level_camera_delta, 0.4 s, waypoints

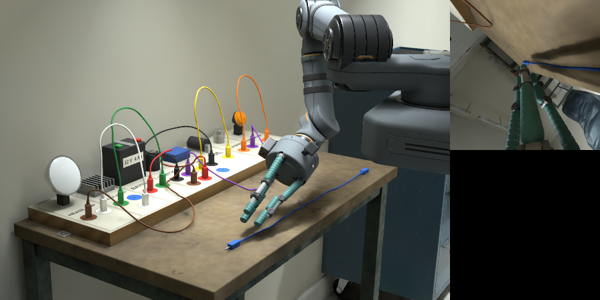R 60 538 1320, -53 44 -72, 26 90 36, 23. Base. Camera 585, 0 29 96, 100 -1 0

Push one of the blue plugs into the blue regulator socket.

R498509497501500499500 B500500500
